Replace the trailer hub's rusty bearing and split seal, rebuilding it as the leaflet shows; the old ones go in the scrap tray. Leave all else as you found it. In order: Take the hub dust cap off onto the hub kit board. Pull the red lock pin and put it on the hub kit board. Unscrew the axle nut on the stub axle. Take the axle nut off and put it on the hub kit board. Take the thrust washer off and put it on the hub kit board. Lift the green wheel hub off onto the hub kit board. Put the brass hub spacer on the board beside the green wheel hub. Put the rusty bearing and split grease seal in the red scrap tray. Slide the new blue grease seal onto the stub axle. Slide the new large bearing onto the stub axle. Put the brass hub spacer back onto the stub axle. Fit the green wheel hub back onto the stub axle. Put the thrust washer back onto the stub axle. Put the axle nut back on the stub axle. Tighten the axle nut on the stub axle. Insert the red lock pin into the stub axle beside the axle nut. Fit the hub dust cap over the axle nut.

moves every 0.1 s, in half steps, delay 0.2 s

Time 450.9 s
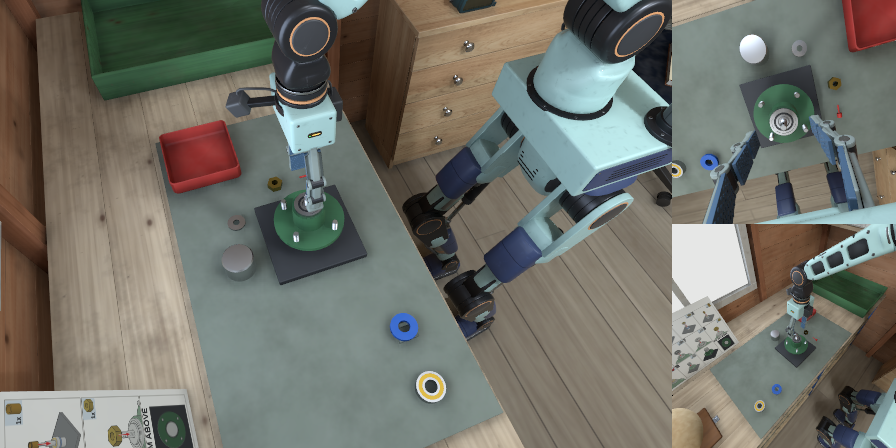C559 R493644358500600500465500594076e559522385

R498558501
R498546501
R500534500
hold
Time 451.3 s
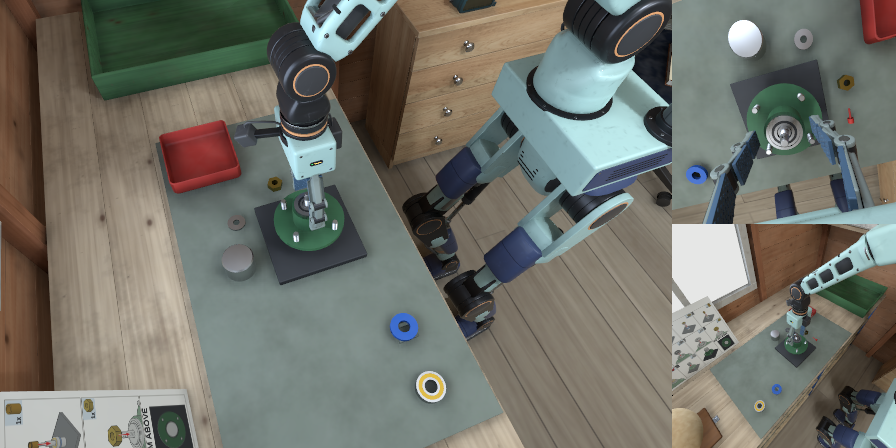C559 R493656358501600500465500594076e554527383

R500504500
hold
hold
R500500500500500500468
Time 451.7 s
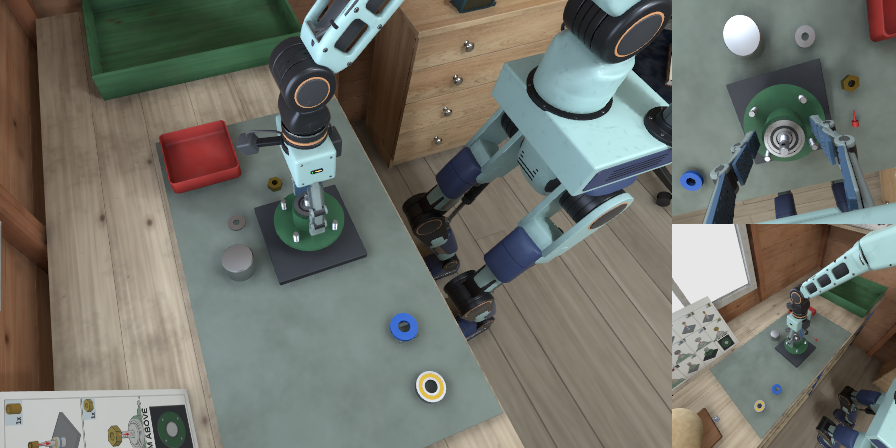C559 R493659358500600500465500594076e552528383

hold
hold
hold
hold
hold
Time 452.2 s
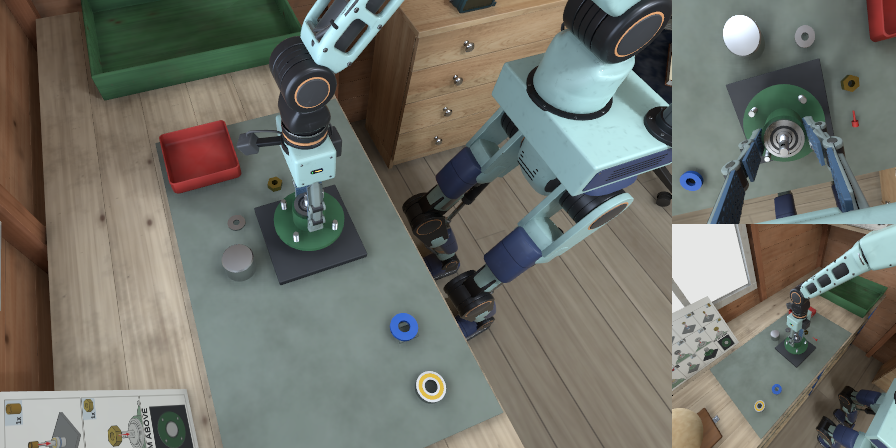C559 R493659358500600500465500594057e552528383

R500490500
R500464500
R500430500
R500402500
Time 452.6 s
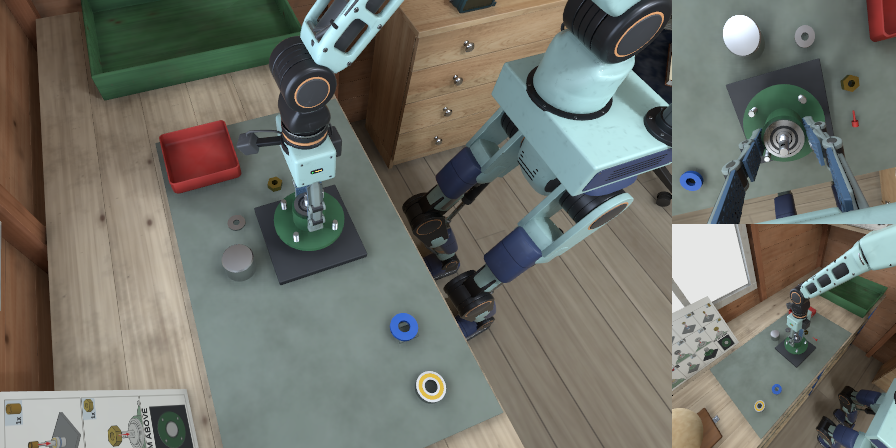C559 R493658358501600500465500594057e553527383

R500388500
R499396498
R500420493
R499444476
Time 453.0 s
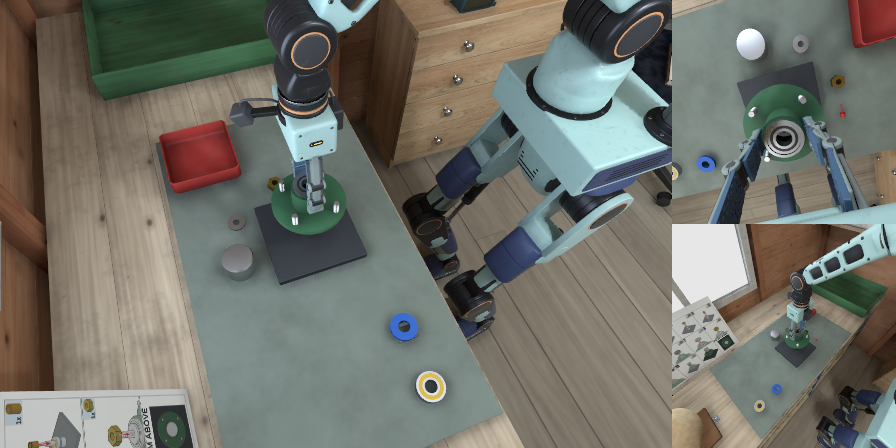C559 R493639358501600500465500594057e562520386

R499466456
R499490436
R499510423
R498518408
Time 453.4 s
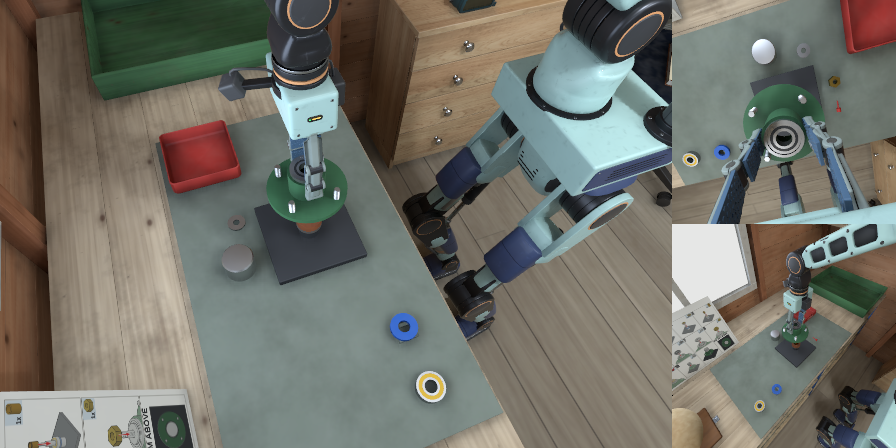C559 R493630353501600500465500594057e564519385

R498520398
R500520394
R499524400
R499536413
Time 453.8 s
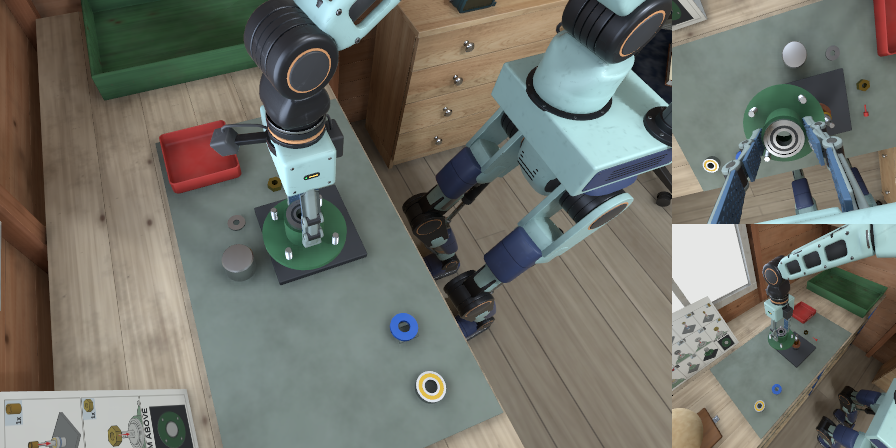C559 R492635331501600501465500594057e558528372

R498552428
R498572454
R499578476
R498572494
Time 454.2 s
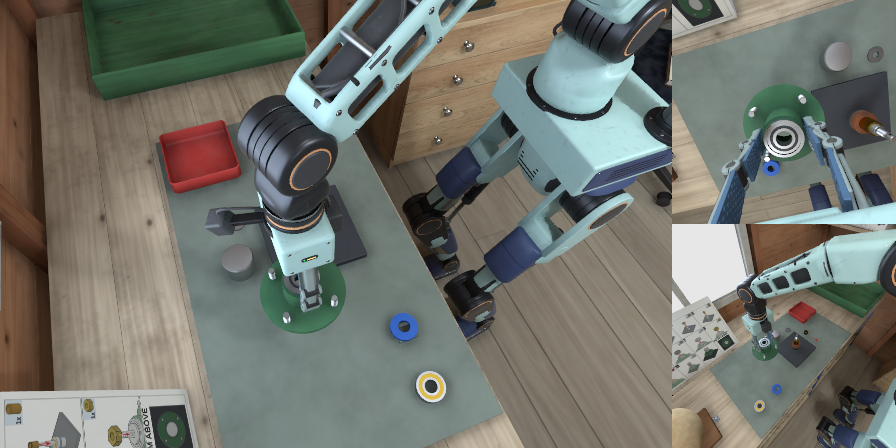C559 R492644314501600501465500594057e554536364

R500556500
R501542504
R500530503
R500524503
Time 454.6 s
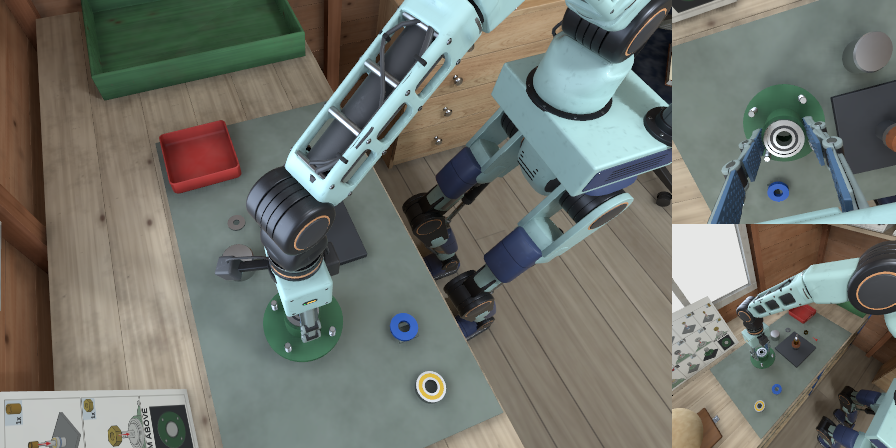C559 R492662310500600500465500594057e549545359

R501518502
R501504502
hold
hold
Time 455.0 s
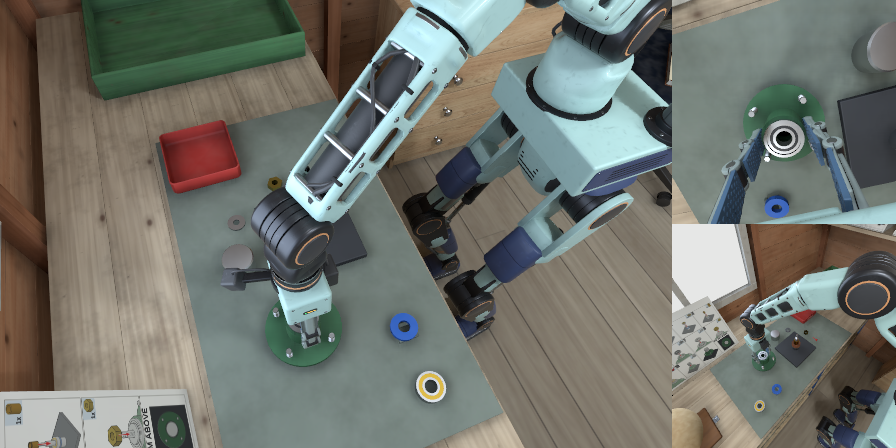C559 R492670311500600500465500594057e547549357

R501502502500500500519
hold
hold
hold
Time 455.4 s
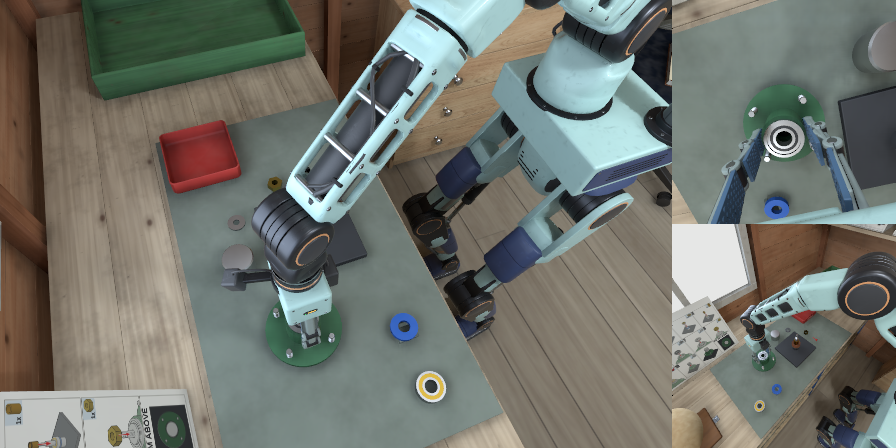C559 R492670311500600500465500594064e547549357

hold
hold
R500490500
R500464500
R501436504
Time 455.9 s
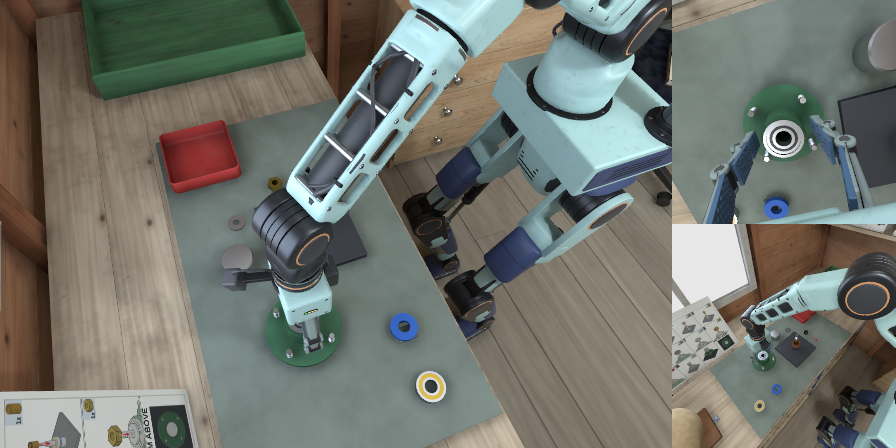C559 R492670311500600500465500594077e547549357

R502416516
R503414533500500500468
R503426556
R502442579
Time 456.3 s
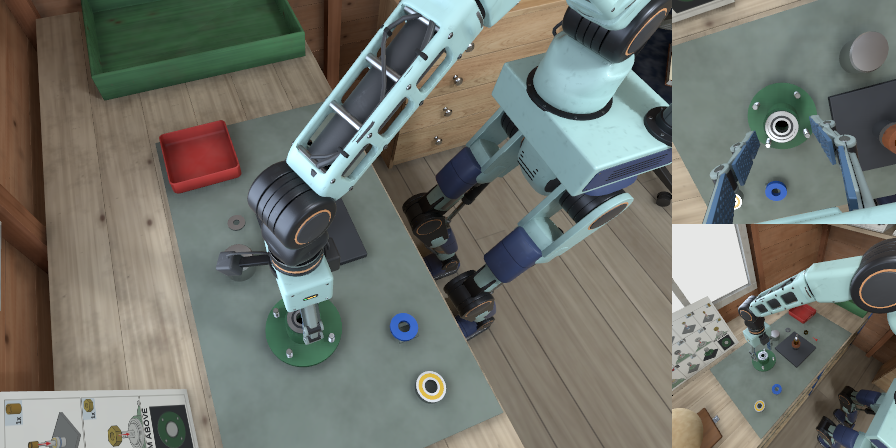C559 R492657312500600500465500594076e550542361

R502460594
R501470600
R502472604
R503474596
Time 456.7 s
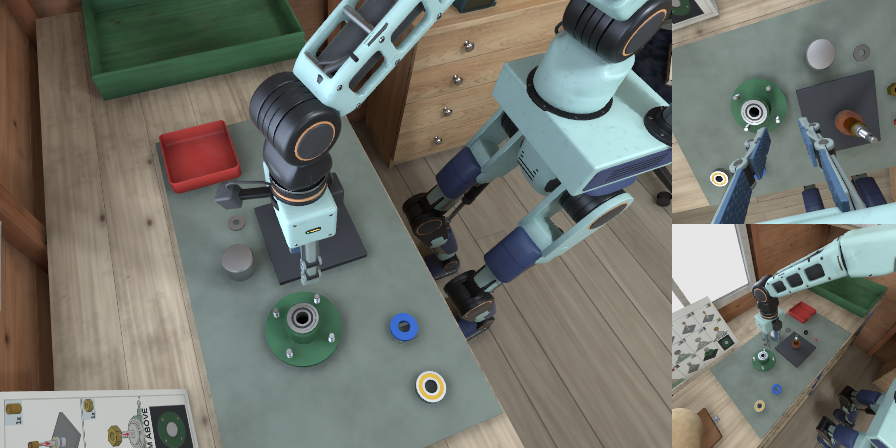C559 R493643331499600499465500594044e557528375

R503478586
R502488572
R501510554
R500534540
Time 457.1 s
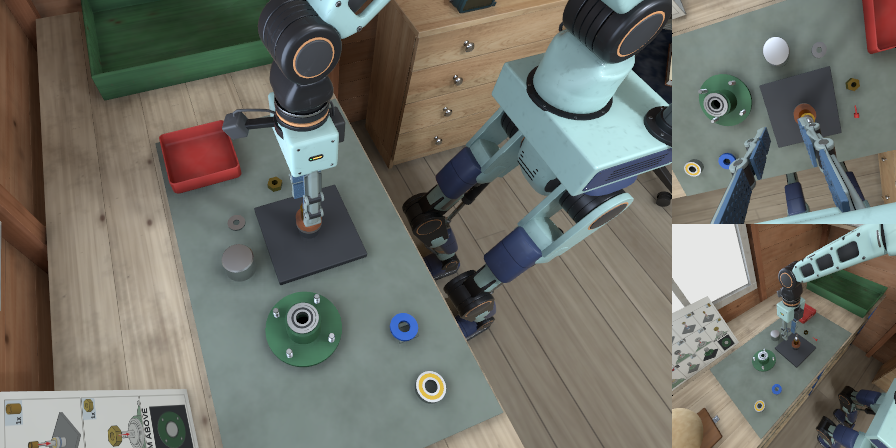C559 R493639349500600499465501594044e560522383

R499556518
R499568506
R500570500
R500562500
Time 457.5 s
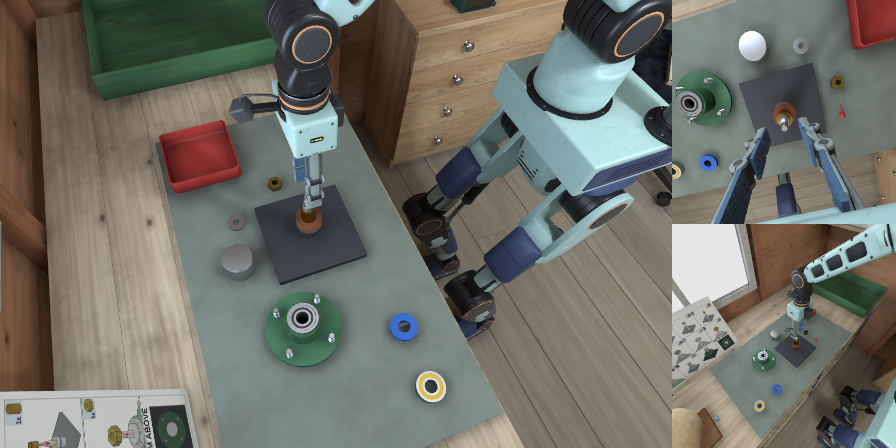C559 R493647358500600500465500594044e557524385

R500550500
R500534500
R500514500
hold
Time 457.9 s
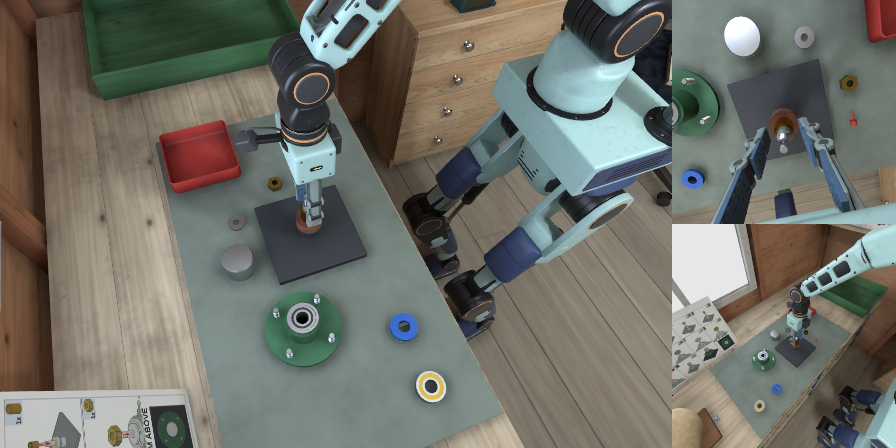C559 R493660358500600500465500594044e551529383

R500500500
hold
R500500500500500500474
hold
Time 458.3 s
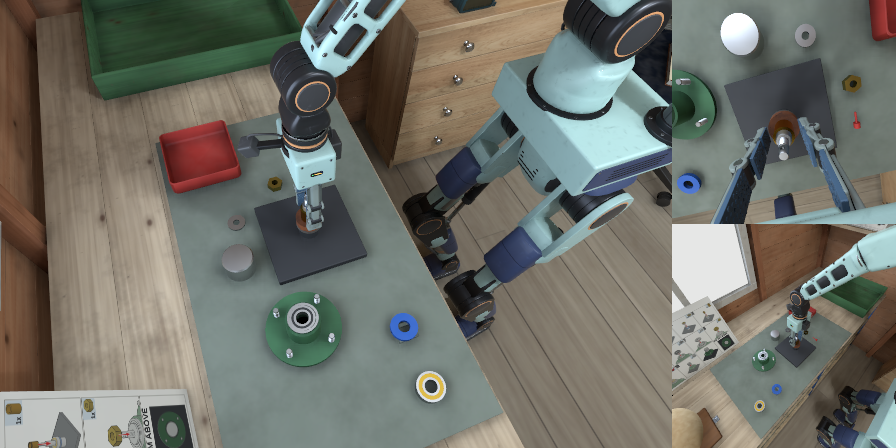C559 R493661358500600500465500594045e551529383

hold
hold
hold
hold
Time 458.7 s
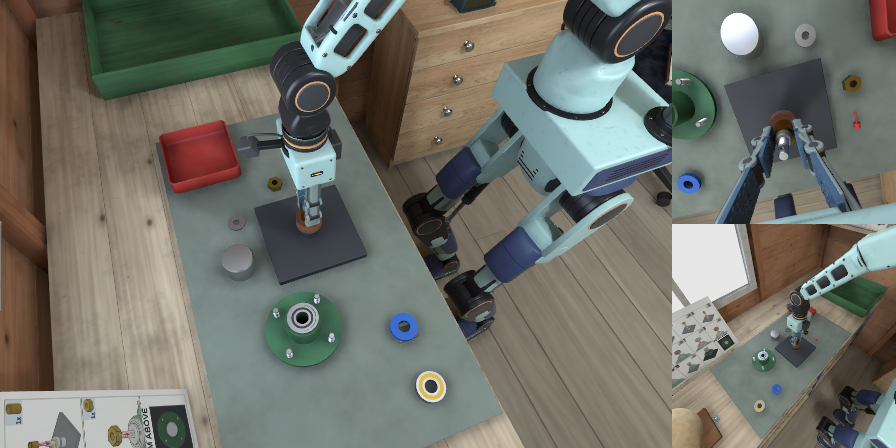C559 R493661358500600500465500594027e551529383

R500490500
R500466500
R500440500
R500418500
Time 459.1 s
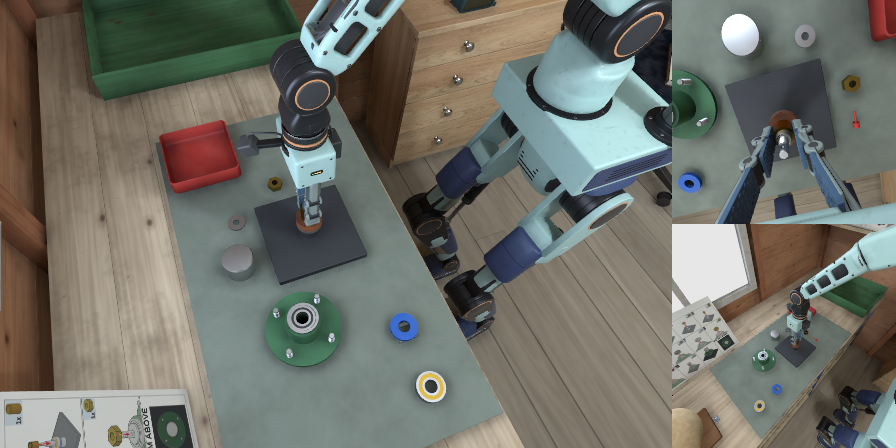C559 R493658358500600500465500594027e553528383

R502416499
R504422495
R510444487
R522470473
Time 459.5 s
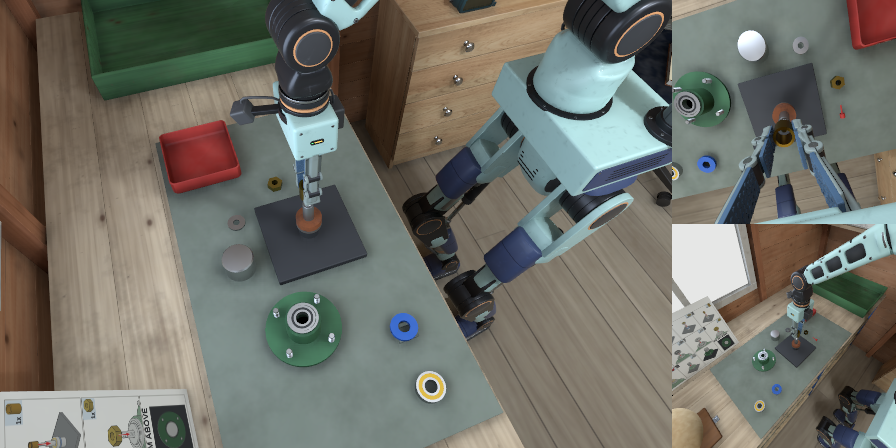C559 R493642358500600500465500594027e559522385

R534494456
R545510440
R555522430
R561530425
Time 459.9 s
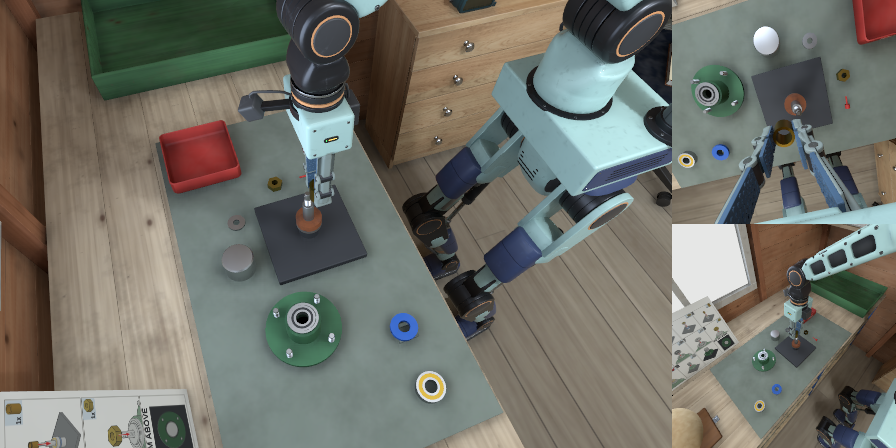C559 R500637349500600500465500594027e565519383

R558540428
R547554439
R536572455
R519584475
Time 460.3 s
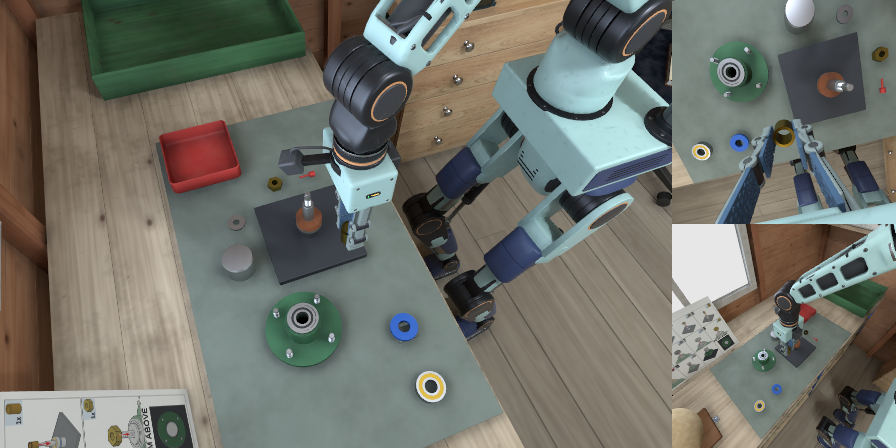C559 R513647334500600501465500594027e566521375

R508586491
R503580498
R500564500
R500550500
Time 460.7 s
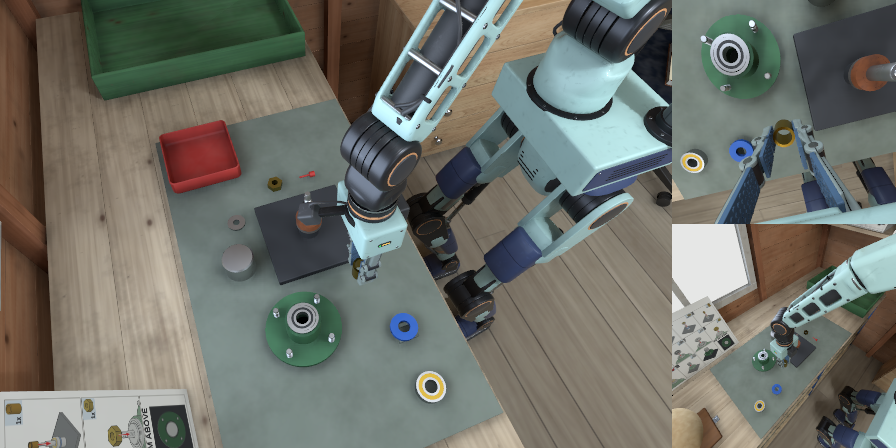C559 R516663330500600500465500594027e561527370

R499536498
R500532500
R500526500
R500514500
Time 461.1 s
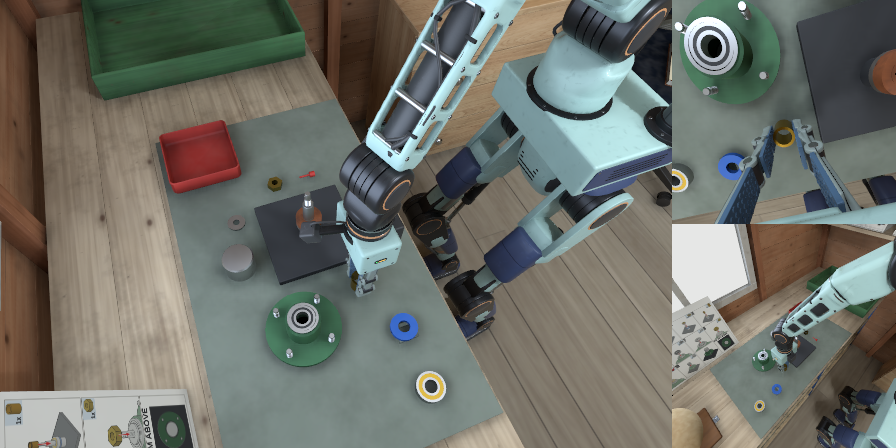C559 R515673330500600500465500594027e556533365

hold
hold
R500502500500500500517
hold
hold
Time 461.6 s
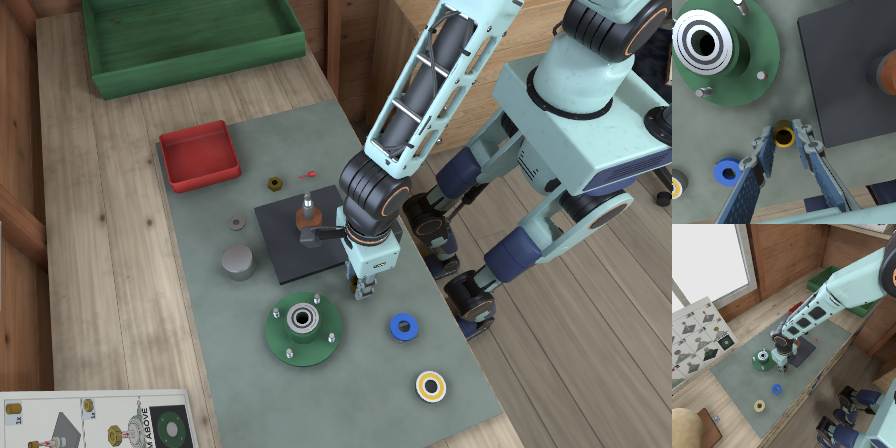C559 R516676330500600500465500594027e555535364

hold
R500490500
R500466500
R500440500
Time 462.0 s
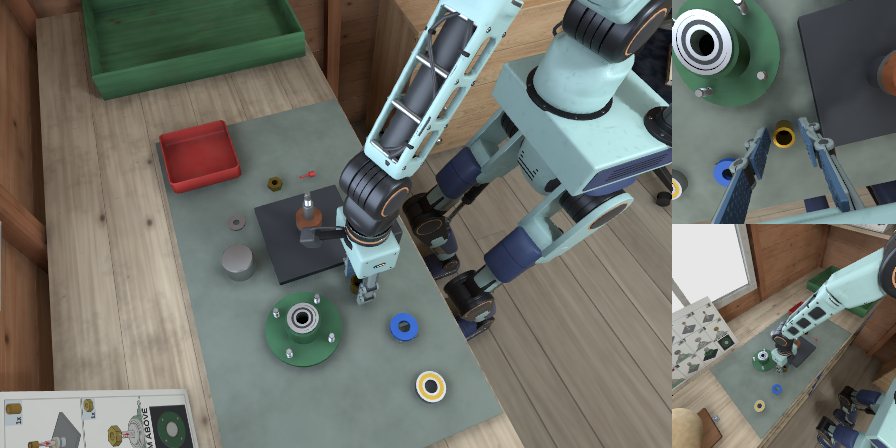C559 R516676330500600500465500594044e555535365

R500416500
R498404504
R491404514
R478416527500500500518
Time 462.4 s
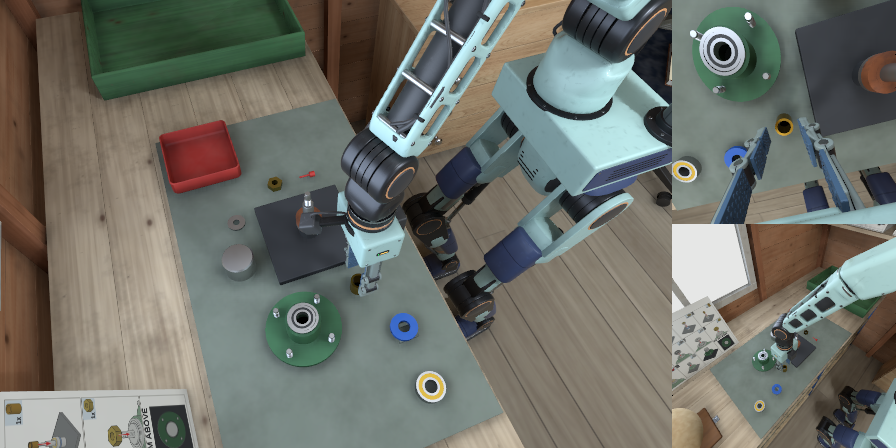C559 R515661330500600500465500594044e562526370

R463432544
R452448559502500499500
R444464571
R442472572
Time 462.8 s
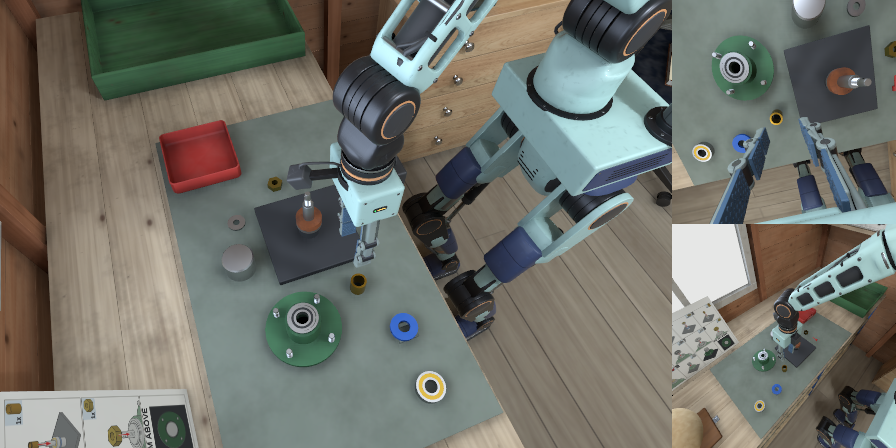C559 R511646336499600499465500594052e567520377

R449478565
R456488554
R464506545
R474524532
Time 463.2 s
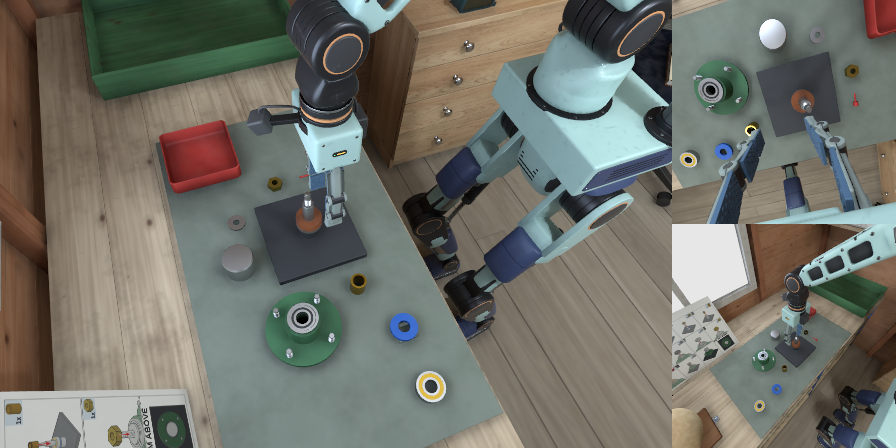C559 R498638352500600500465500594062e563520385

R488548517
R495566506
R498580501
R500582500
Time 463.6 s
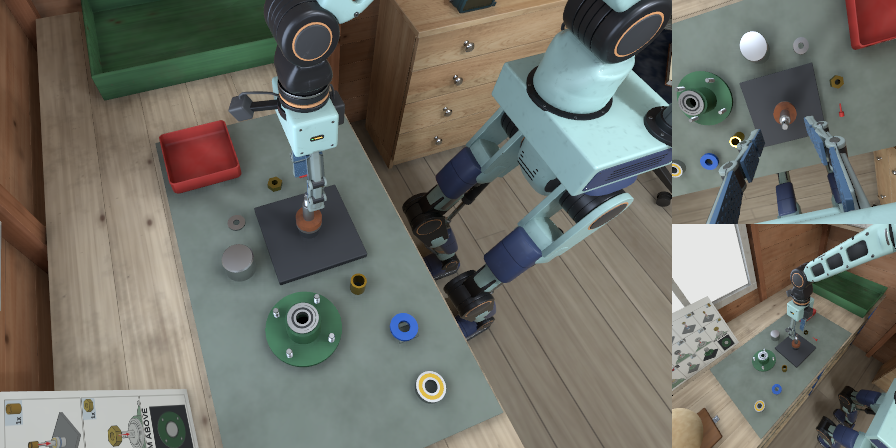C559 R493646358500600500465500594062e557524385

R500572500
R500558500
R500544500
R500530500
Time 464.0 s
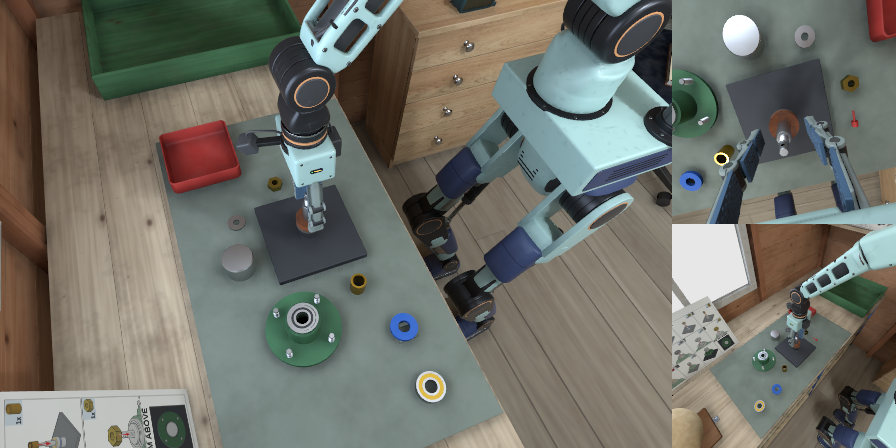C559 R493662358500600500465500594062e550531382

R500516500
hold
hold
R500498500500500500476
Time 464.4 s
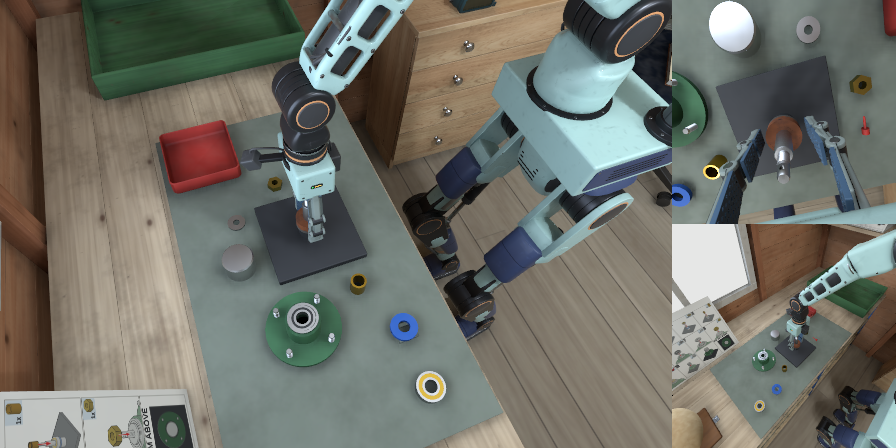C559 R493668358500600500465500594062e548533381

hold
R500500500
hold
hold
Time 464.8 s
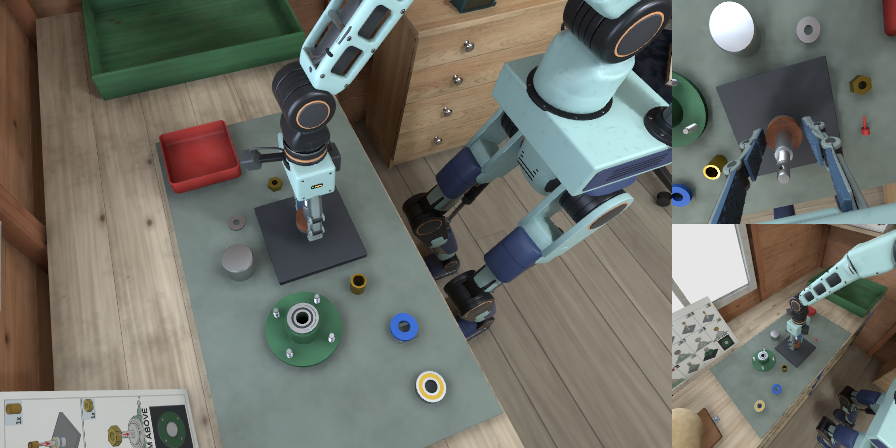C559 R493668358500600500465500594047e548533381

hold
R500500500
R500480500
R500452500
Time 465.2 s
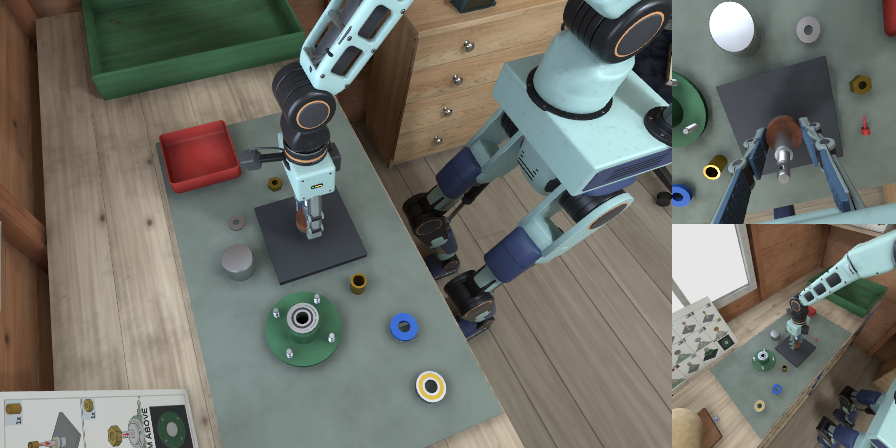C559 R493668358500600500465500594046e548533381

R502424499
R502404499
R500406500
R500420500
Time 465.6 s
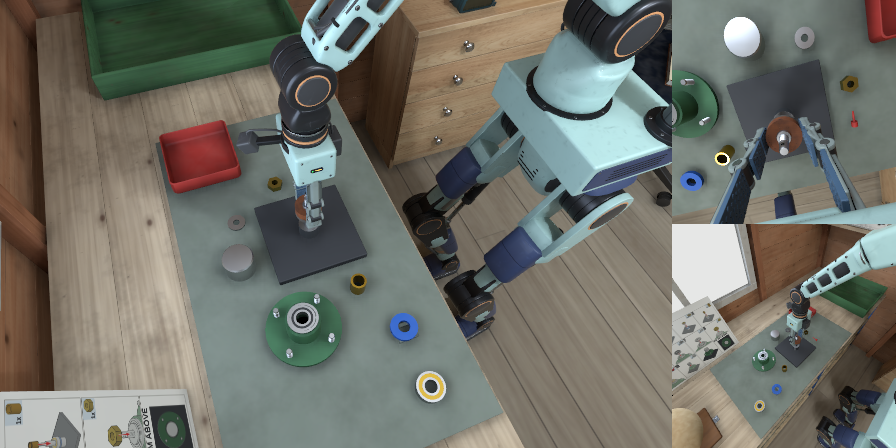C559 R493653358500600500465500594046e555526384

R489436509
R480456520
R464482532
R451504545
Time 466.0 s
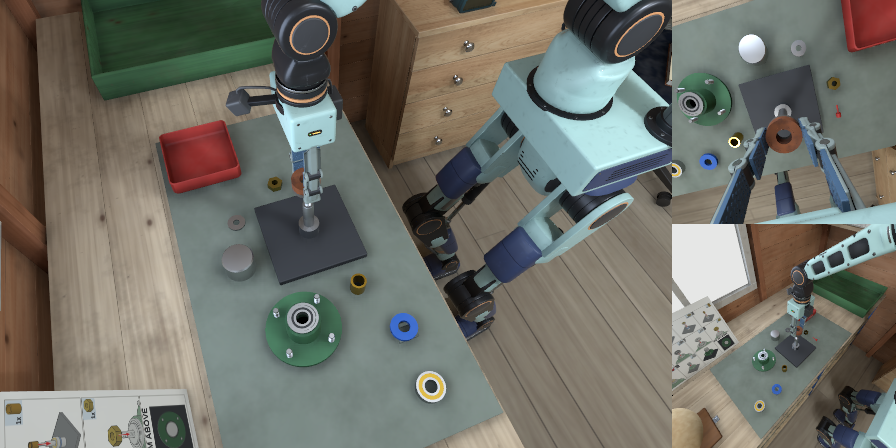C559 R492639359500600500465500594046e560521386

R440520556
R430526566
R425528570
R424528571
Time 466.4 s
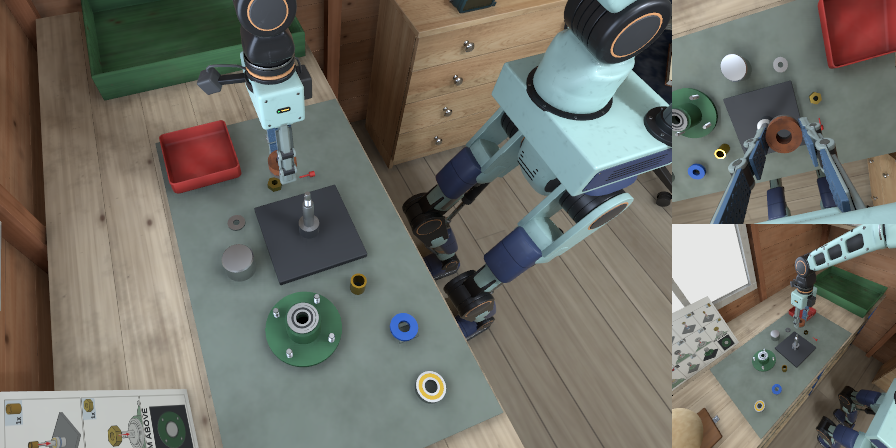C559 R479641372501600500465500594046e552527390

R425526570
R425526570
R425526567
R425528567
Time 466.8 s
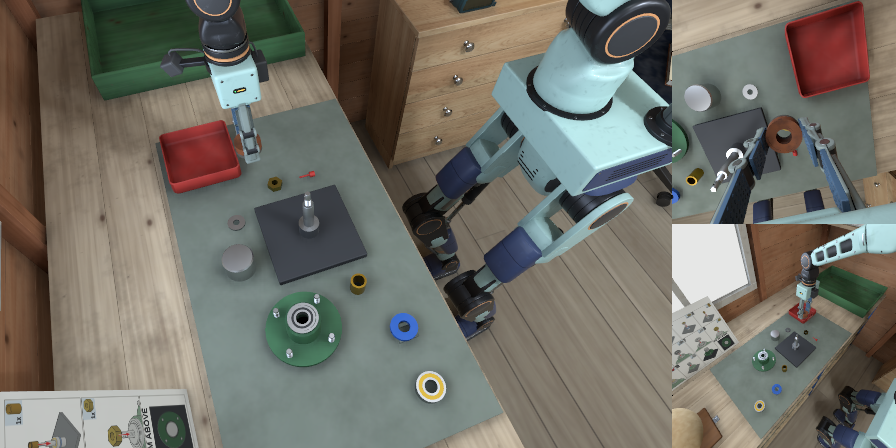C559 R462648387501600500465501594046e539538396

R433528564
R443528554
R458534540
R471542528
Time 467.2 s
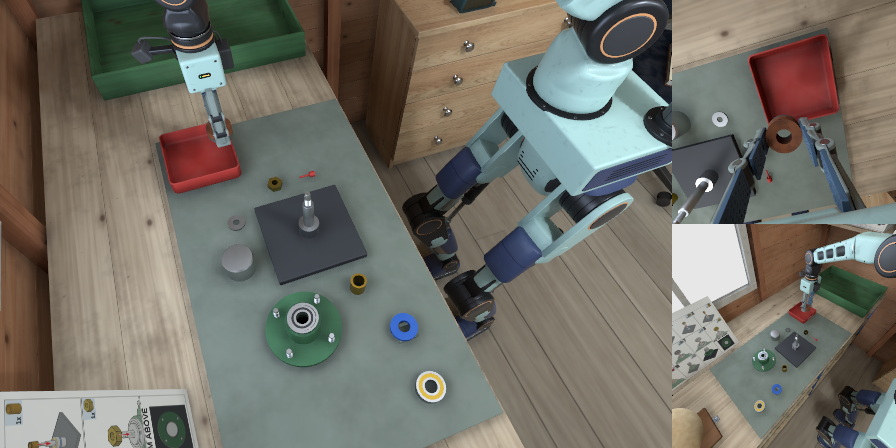C559 R447654401501600500465501594046e529553403

R484542512
R494536505
R498524501
hold
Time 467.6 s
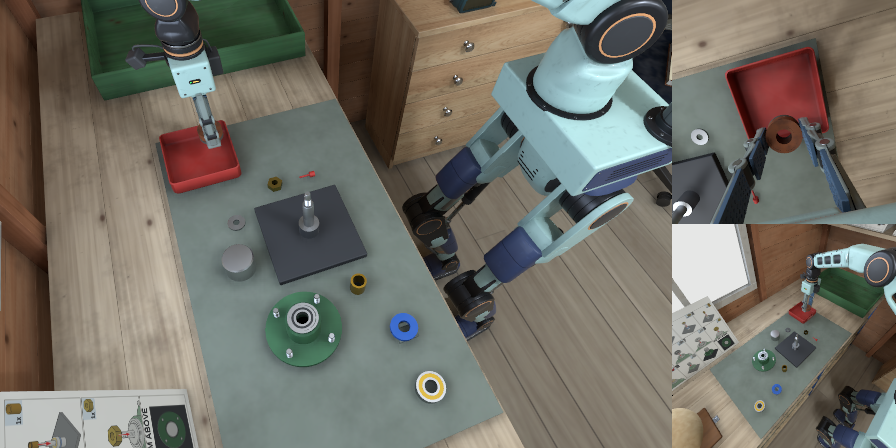C559 R443662404500600500465500594046e526560404

hold
hold
hold
R499514498
R497526500
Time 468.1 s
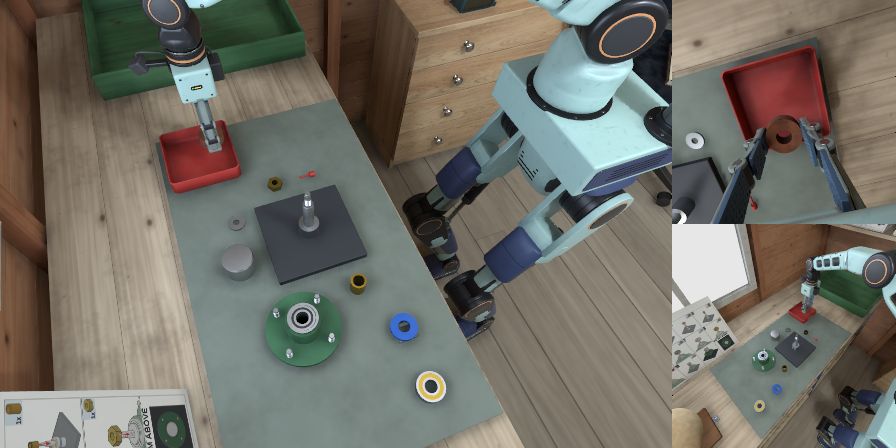C559 R443664404500600500465500594046e525561404

R497532500
R497528500
R500528500
R500528500
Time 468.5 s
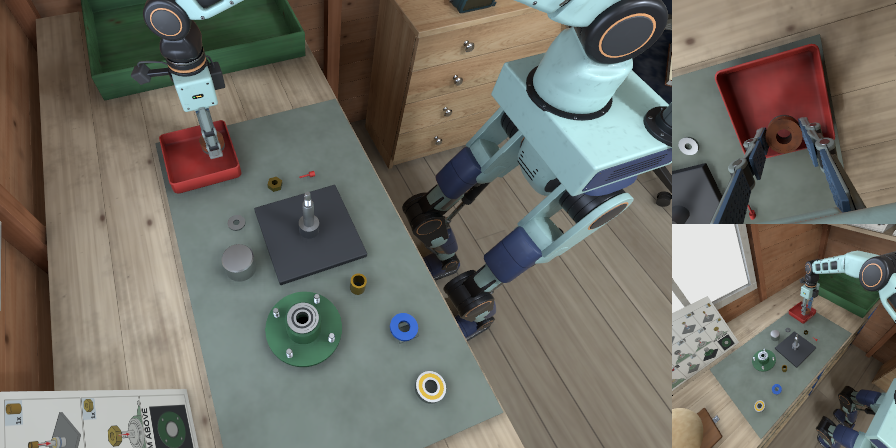C559 R443670404500600500465500594046e523565404

R500526500
R500524500
R500512500
R500502500
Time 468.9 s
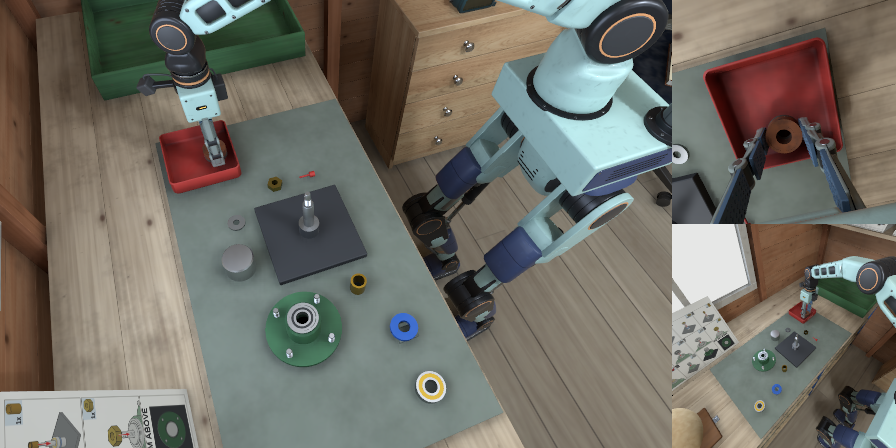C559 R443675404500600500466500594046e523568404

hold
hold
R500500500500500500512
hold
hold
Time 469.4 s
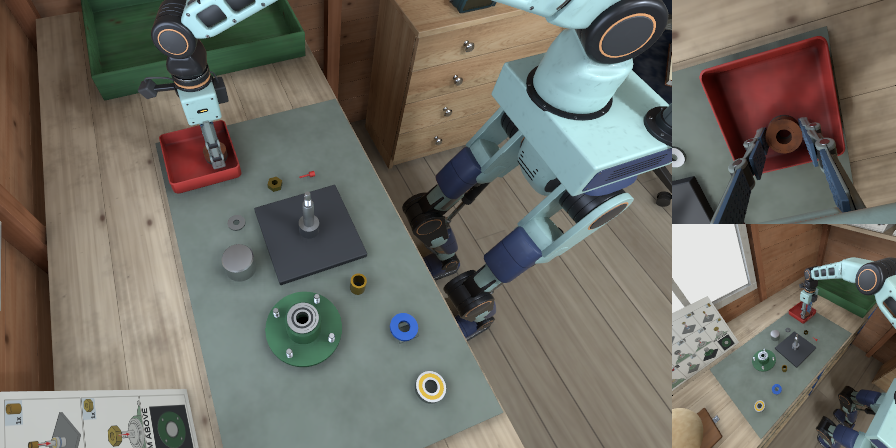C559 R443677404500600500466500594046e522569404

hold
R500486500
R500460500
R505432496
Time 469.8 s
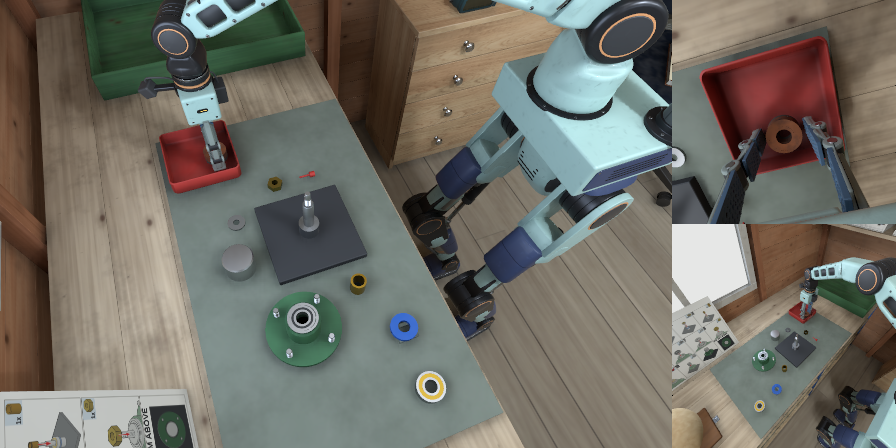C559 R443676404500600500465500594058e522568404

R510414490
R523412477500500500504
R538424461
R553440447
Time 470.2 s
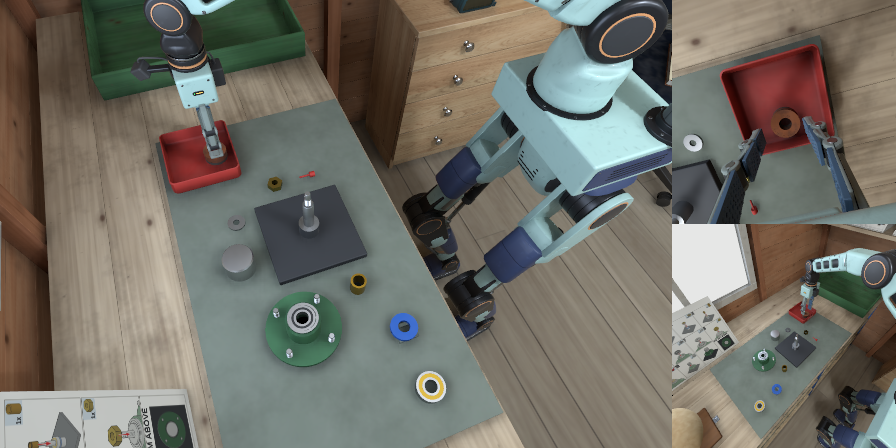C559 R444661403499600500466500594058e527556403

R563454437
R568466431
R570468426
R571468428
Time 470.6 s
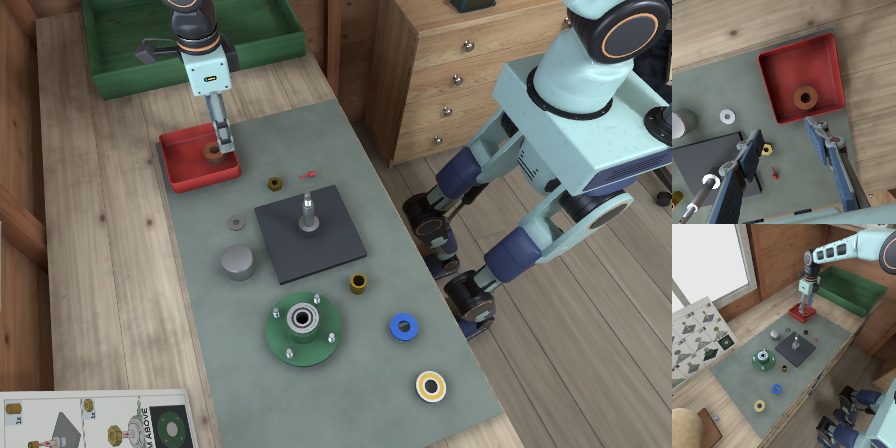C559 R454649393499600500465500594062e535543399

R572468427
R572470427
R572470427
R571474425
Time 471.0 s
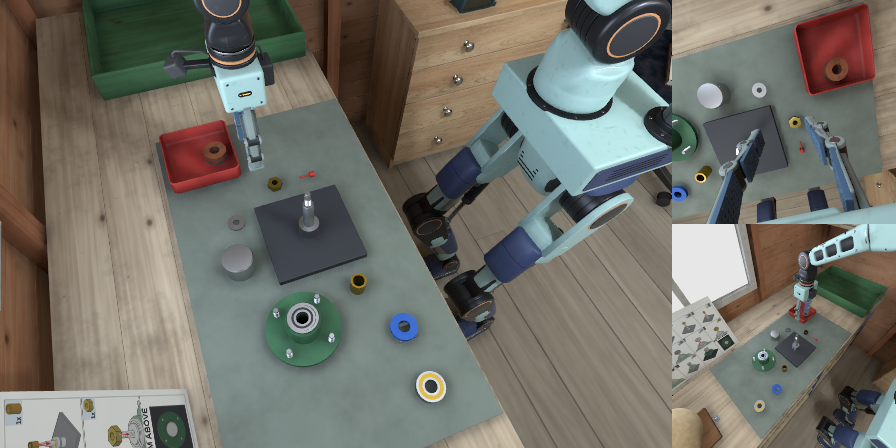C559 R472642375499600500465499594062e550529390

R571482425
R573492424
R576500422
R574510423
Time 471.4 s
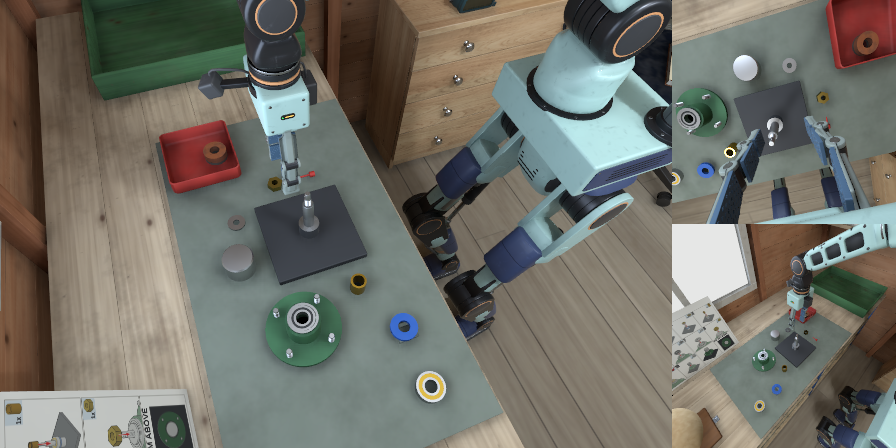C559 R486637360499600500465499594062e558523386

R573518424
R574526426
R572528427
R571532425
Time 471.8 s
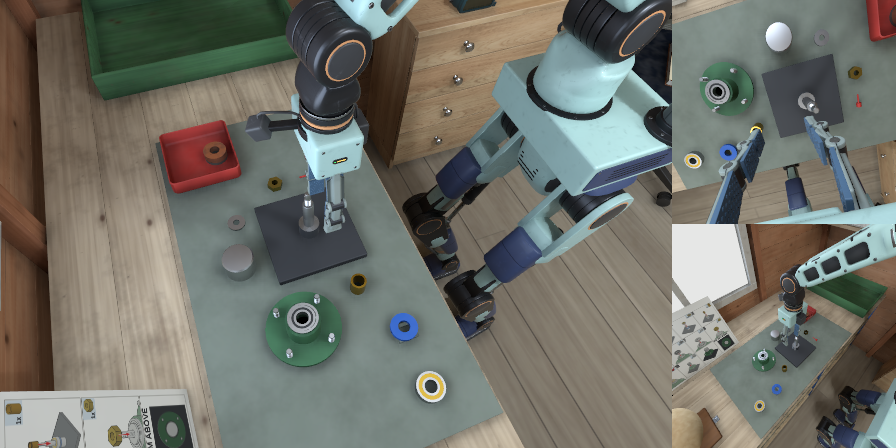C559 R504640342499600500465499594062e567520379

R571534425
R568532430
R570534431
R561538438
